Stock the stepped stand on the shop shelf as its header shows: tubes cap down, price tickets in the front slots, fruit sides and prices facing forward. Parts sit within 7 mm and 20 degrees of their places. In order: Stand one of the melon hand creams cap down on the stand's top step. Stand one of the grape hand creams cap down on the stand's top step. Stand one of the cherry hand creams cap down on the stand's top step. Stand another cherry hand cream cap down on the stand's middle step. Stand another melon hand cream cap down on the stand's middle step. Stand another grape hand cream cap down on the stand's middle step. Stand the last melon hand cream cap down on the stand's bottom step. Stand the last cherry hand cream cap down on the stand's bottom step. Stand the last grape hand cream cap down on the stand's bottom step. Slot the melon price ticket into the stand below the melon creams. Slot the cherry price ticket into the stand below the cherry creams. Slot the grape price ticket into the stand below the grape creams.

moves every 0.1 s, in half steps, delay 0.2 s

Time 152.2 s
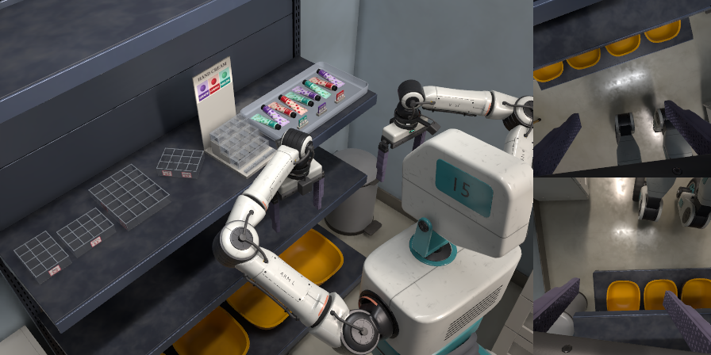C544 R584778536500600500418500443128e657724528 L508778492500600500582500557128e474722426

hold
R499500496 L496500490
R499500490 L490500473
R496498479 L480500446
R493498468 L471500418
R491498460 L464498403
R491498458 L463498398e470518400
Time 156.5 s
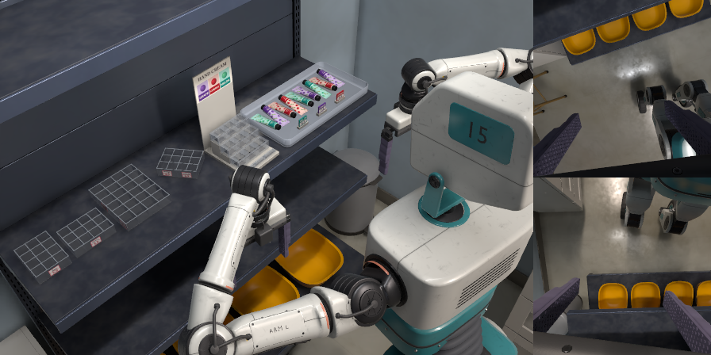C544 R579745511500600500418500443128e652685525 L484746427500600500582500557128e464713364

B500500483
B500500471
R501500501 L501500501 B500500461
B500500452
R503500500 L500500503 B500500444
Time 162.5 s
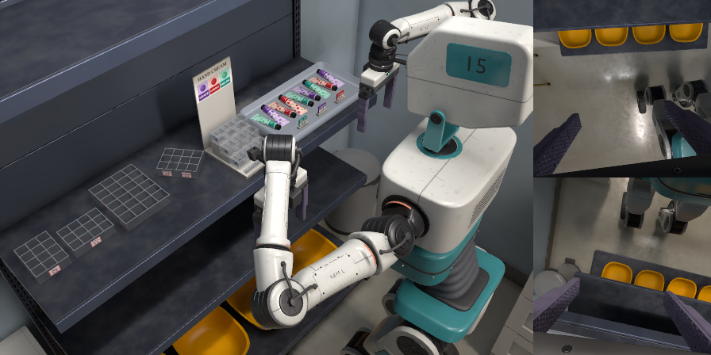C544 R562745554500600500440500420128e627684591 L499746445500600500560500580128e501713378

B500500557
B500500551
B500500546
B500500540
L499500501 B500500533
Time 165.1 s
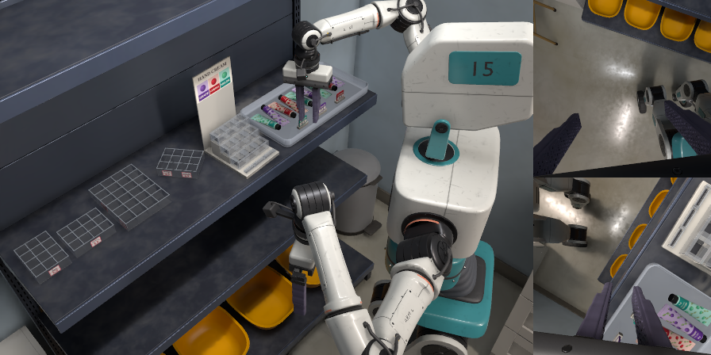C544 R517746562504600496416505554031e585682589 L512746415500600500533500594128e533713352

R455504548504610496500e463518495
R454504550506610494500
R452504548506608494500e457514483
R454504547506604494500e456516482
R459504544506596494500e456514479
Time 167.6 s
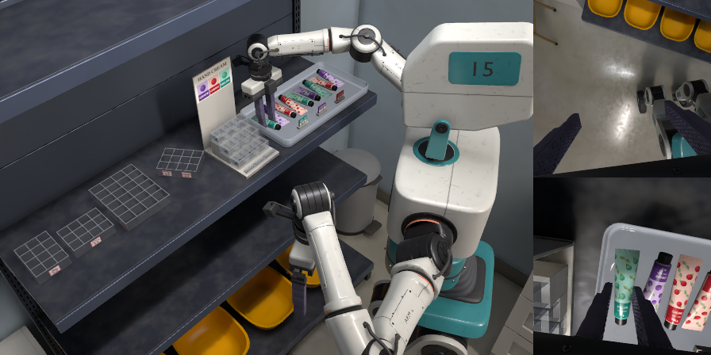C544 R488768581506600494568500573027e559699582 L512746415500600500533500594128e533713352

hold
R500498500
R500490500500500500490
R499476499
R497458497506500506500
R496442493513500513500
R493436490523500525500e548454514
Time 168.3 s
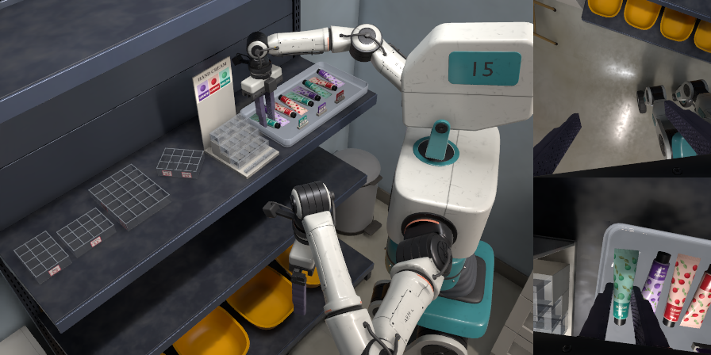C544 R488764581506600494568500573027e560696581 L512746415500600500533500594128e533713352

R489434486533500538500e564446518
R484434482540498545500e567442509
R483434480543498545500
R483438480543500545500
R483440480543500548500e531466488
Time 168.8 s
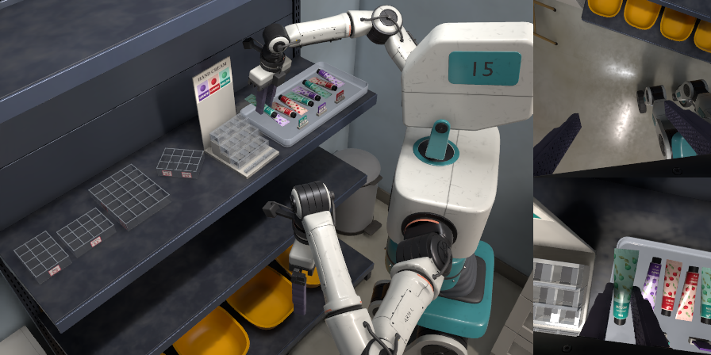C544 R485746577475594523568500574027e575681583 L512746415500600500533500594128e533713352

R479446479544500546500e513476482
R469454478544500546500e490478468
R455472475546500548500e457496463
R446486472544500546500e432510455
R445500476537500542500e423516447
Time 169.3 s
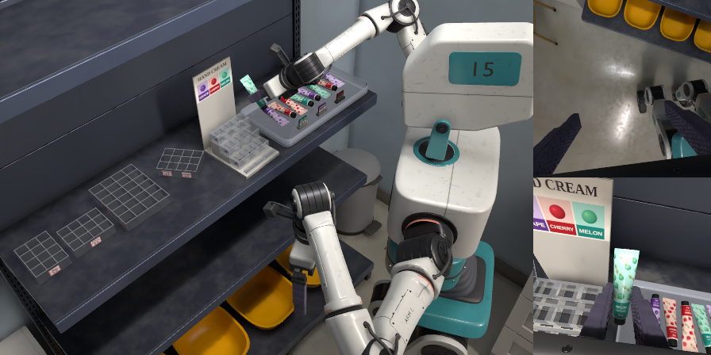C544 R478732571440557556568499574027e575675576 L512746415500600500533500594128e533713352

R452506481531498537500
R467510490520498523500
R483512500510500510500
R494506503503500503500
R499502501
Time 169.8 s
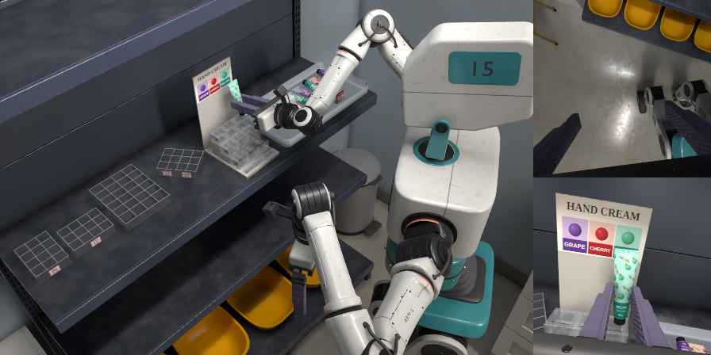C544 R466733566428519566568500574027e560680566 L512746415500600500533500594128e533713352

R500500500
hold
hold
R500508500496502504500
R501516499494502509500
R503522497496502507500
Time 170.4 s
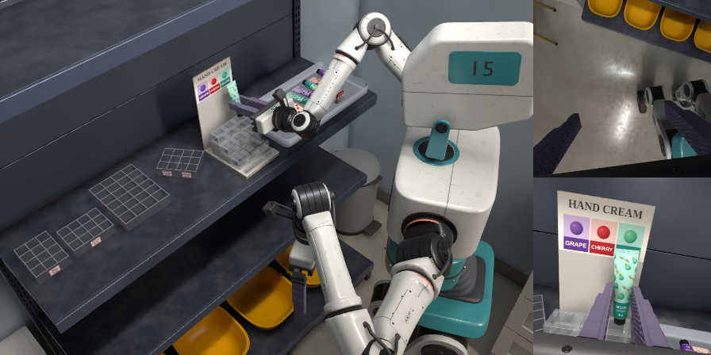C544 R466733567427518566568500574027e559681566 L512746415500600500533500594128e533713352

R504524496
R501518499501500501500
R499514501504500504500
R501516501511500511500
R504516496517500517510e469524472
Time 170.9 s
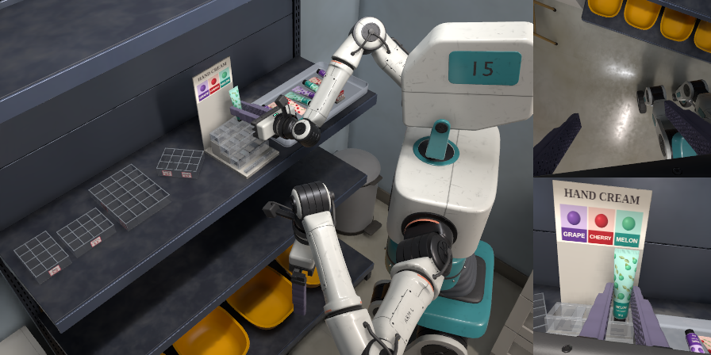C544 R466739566427515567568505573027e556684565 L512746415500600500533500594128e533713352

R506512494514500517504e472520472
R504506493509500511500
hold
hold
hold
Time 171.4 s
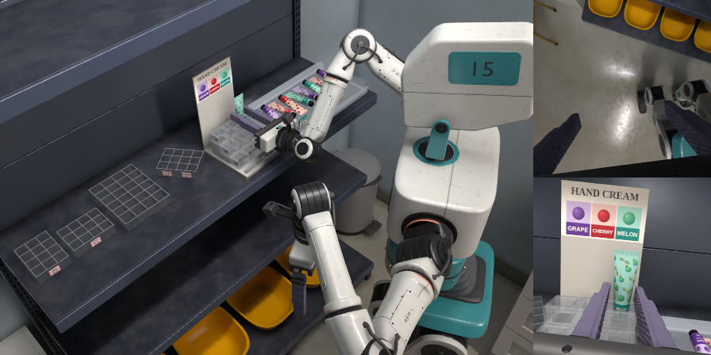C544 R467742565426500568568505574037e550689560 L512746415500600500533500594128e533713352

hold
hold
hold
hold
hold
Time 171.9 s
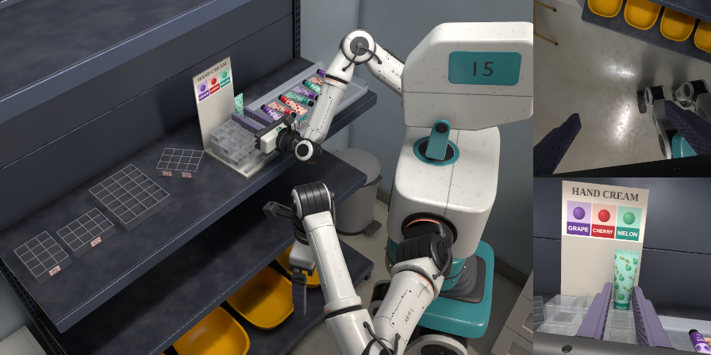C544 R467742565426500568568505573031e550689560 L512746415500600500533500594128e533713352

hold
hold
hold
hold
hold
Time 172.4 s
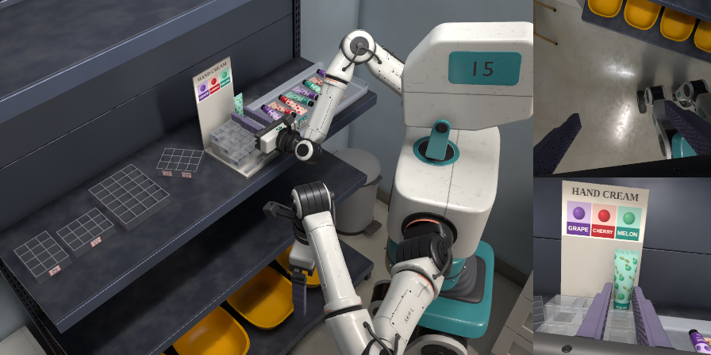C544 R467742565426500568568505573031e550689560 L512746415500600500533500594128e533713352

hold
hold
R506498497
R511498491
R521494481
R531492477500500497500
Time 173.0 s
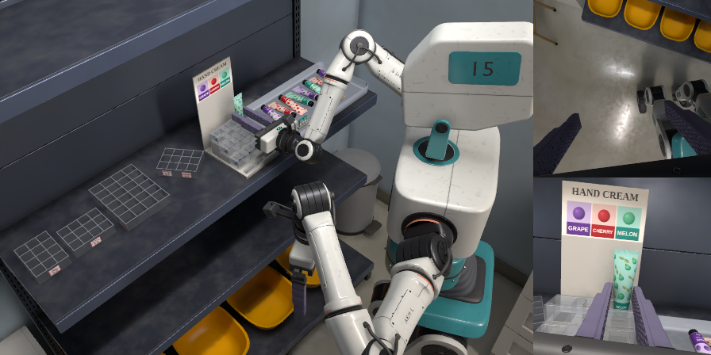C544 R468742565426500568568505573031e550688560 L512746415500600500533500594128e533713352

R541492487493500490500
R551496505483502480500
R560504531472504466500
R563514553462504456500
R550528575459504454500e610506614
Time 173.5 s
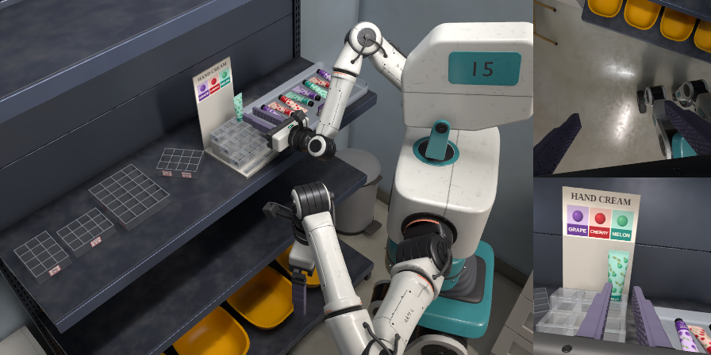C544 R479741563428514568569504573031e561681569 L512746415500600500533500594128e533713352

R534542587460504455500e595538608
R522550595464504462500e574560593
R516550592472504469500e556558569
R513540572481504479500
R509524545491502489500
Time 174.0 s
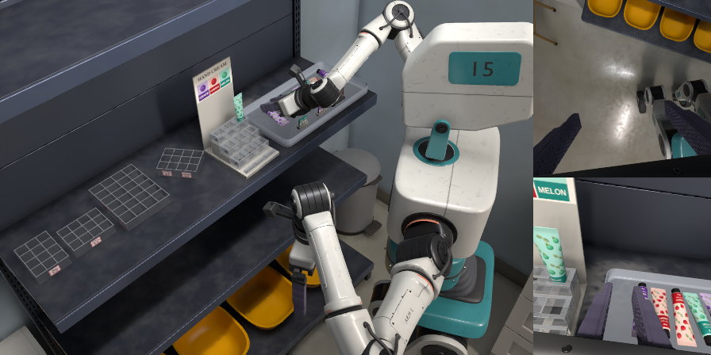C544 R490750585446563556572501569031e584691595 L512746415500600500533500594128e533713352

R504512521497502494500
hold
hold
hold
R499510499
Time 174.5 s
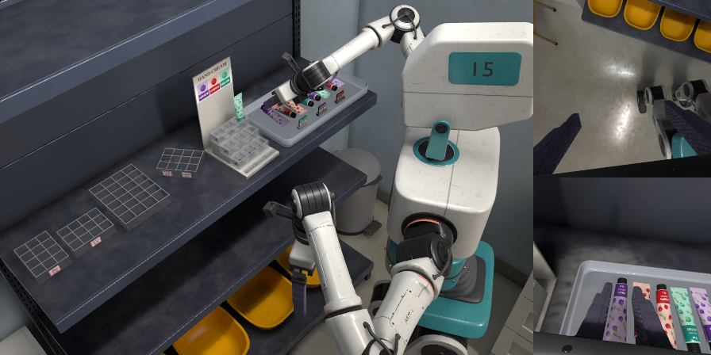C544 R491755593452571552574500568031e587693597 L512746415500600500533500594128e533713352

R499522499
R499534501501498501500
R499538501e493532513
R500532500
R499524499
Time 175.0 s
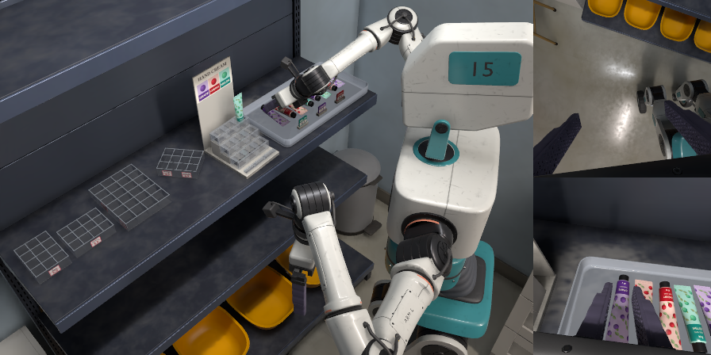C544 R491761593451570552573500568031e585697598 L512746415500600500533500594128e533713352

R499514499
R499510499500500500489
hold
hold
hold
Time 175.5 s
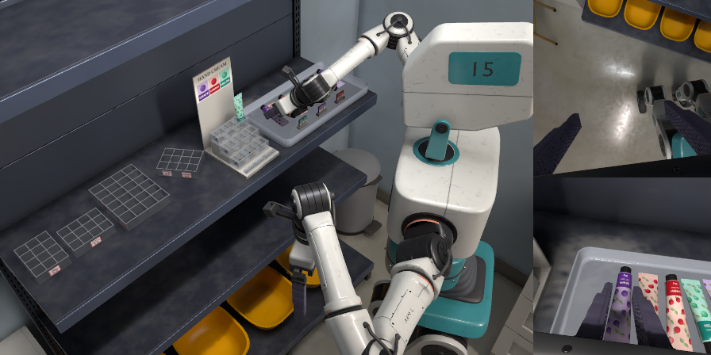C544 R491766593451570552573500568031e584699599 L512746415500600500533500594128e533713352

R500498500
R500488500
R501474499501498499490
R500454492506490491500
R498438482515476482500
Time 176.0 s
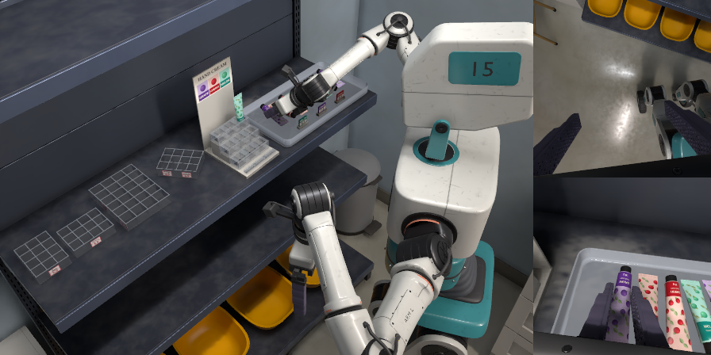C544 R491763593451570552573499569026e584699599 L512746415500600500533500594128e533713352

R496430465529454467500
R491428449541434453500e491446466
R490428442549424445500
R491428441552418442500
R493430439552416442500
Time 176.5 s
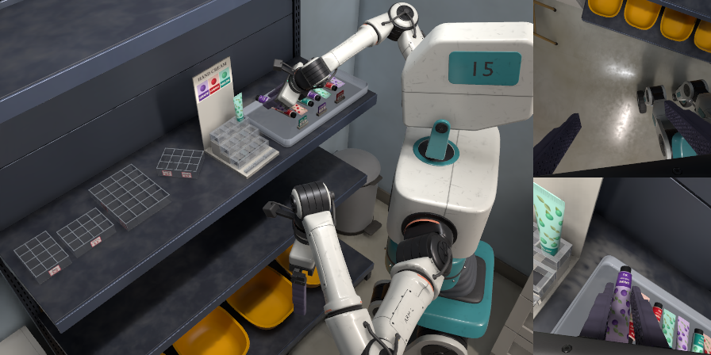C544 R489744582451571550526457586026e583687592 L512746415500600500533500594128e533713352

R490430439552416445500
R480442438552414445500
R467460439552414445500e467472451
R450482440552414445500e453482445
R436500440552414445500e440496444
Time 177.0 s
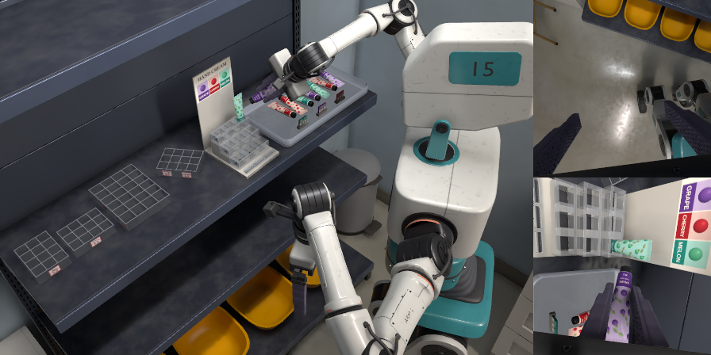C544 R485728566452574547437434540026e577677579 L512746415500600500533500594128e533713352

R430512440552412447500e435508444
R428514442551412449500e436514442
R428514448548416452500
R430514457545424457500
R438516481532446470500
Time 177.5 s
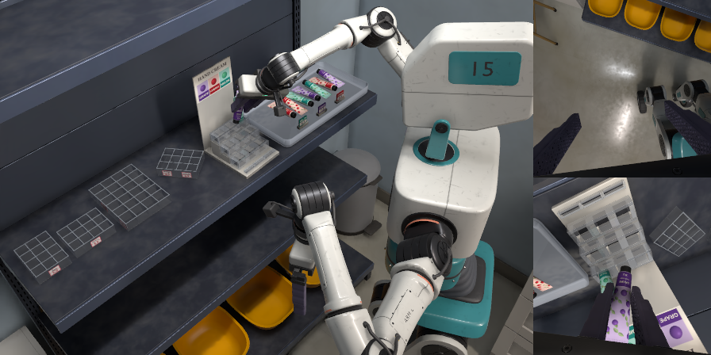C544 R466730550453577544416478450026e559679563 L512746415500600500533500594128e533713352

R449516506518468484500
R465514519508484494500
R477508517
R489504511
R497502503
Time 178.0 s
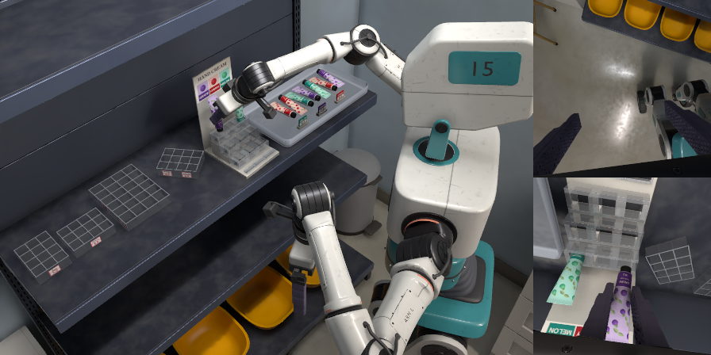C544 R454734549453577543433500426026e551685557 L512746416500600500533500594128e533713352

hold
hold
R501506501503500497500
R503516500504500496500
R504522499
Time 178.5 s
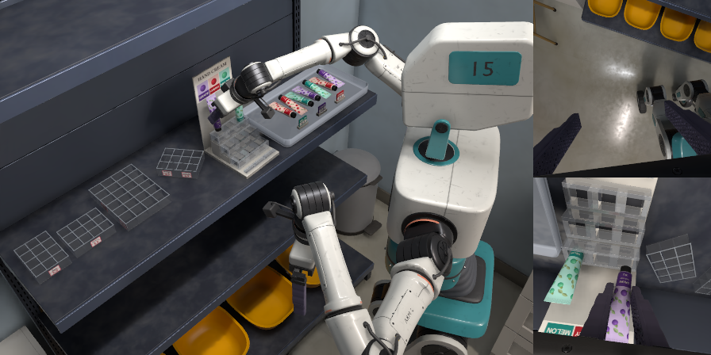C544 R453735550453577544433501426026e551685557 L512746415500600500533500594128e533713352

R506524497503500500500
R501518499
R497514503504500504500
R500516500511500511500
R506518494516500518510
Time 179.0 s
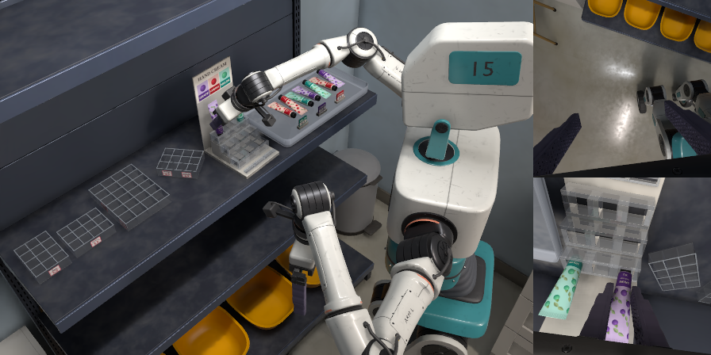C544 R454740550453575546433503426026e550687557 L512746415500600500533500594128e533713352

R506512494514500517505
R503508497509500508500
R501504499503500503500
hold
hold
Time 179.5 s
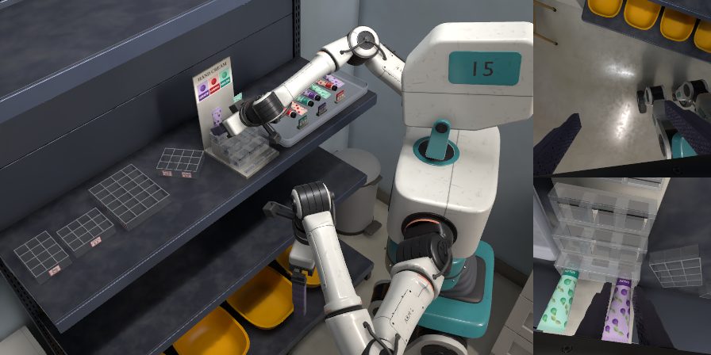C544 R455743549445564553432503427031e551685557 L512746415500600500533500594128e533713352

hold
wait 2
R504498496
R511496489
R523494480
R534492477496504501500
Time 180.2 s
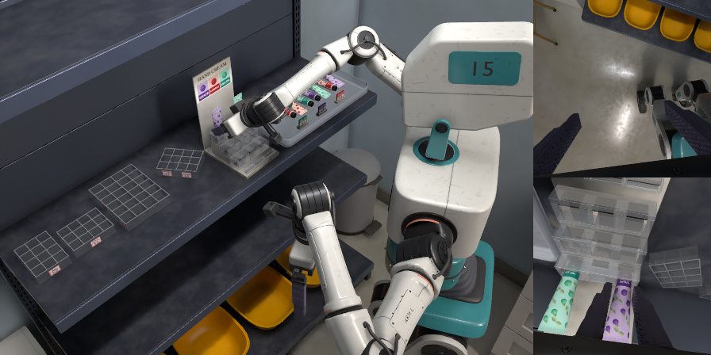C544 R456743548445565553432503427031e551685557 L512746415500600500533500594128e533713352

R541492490480518509500e521480510
R548494508463534514500
R557498531446554520500
R563500548434572524500
R564502555428582524500
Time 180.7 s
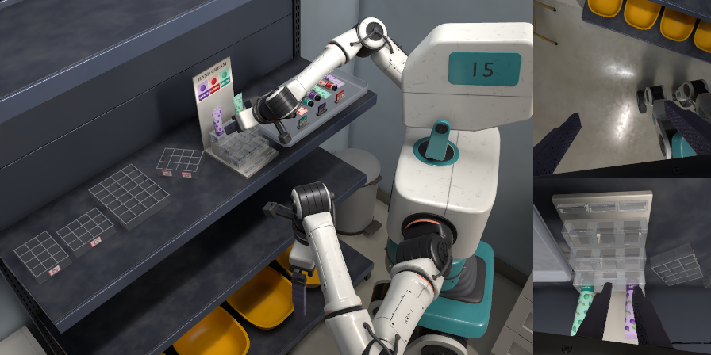C544 R468741548451572549417478448031e558681563 L512746415500600500533500594128e533713352

R563504556431588522500
R563504556435592517500
R563506556441596515500e546508551
R554512559445598510500e540510542
R544520563449600506500
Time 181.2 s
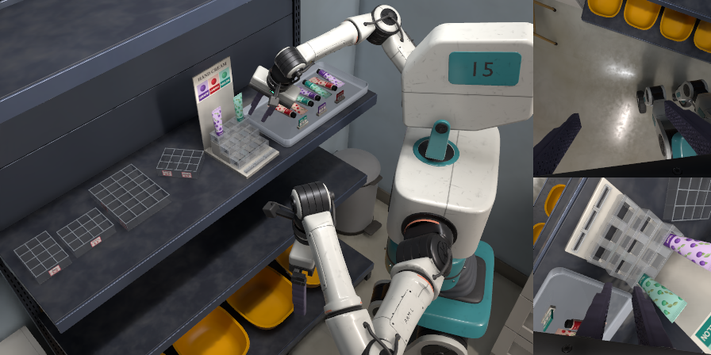C544 R485742563468590531422457546031e571683581 L512746415500600500533500594128e533713352

R536530569453602499500
R532534571458604495500
R530536569463606492500
R530534569469606489500e500520514
R529534568474604483500e492518506
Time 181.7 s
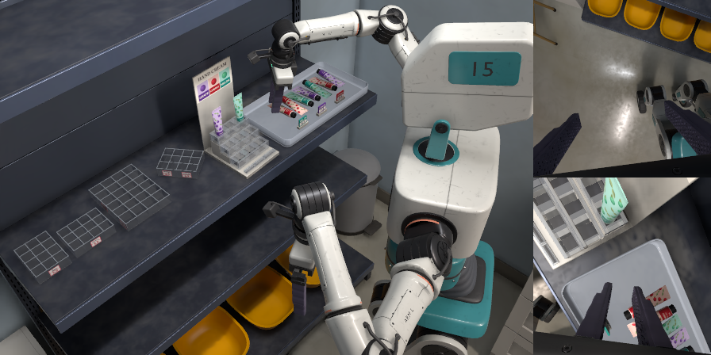C544 R496750581490599510503491600031e576691590 L512746415500600500533500594128e533713352

R524530563479596482500e484522502
R519524547487572485500
R513514530494544489500
R507506513499522493500
R501502504
